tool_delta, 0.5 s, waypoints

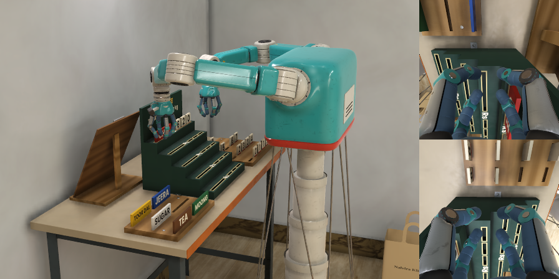R -5 620 2434, 0 100 0, 40 0 -92, 33, tips 0 -24 123, 24 0 123, 0 23 123, -23 0 123. L -175 605 2074, 0 100 0, -92 0 -39, 33, tips 0 23 123, 23 0 123, 0 -23 123, -23 0 123. Base. Camera 1618, 0 29 96, 100 1 0

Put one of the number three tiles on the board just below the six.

R661465625500500500501t500499499i501500500m500500500r499500500 L615555640500500500501i501500500m500500500r499500500 B500500500
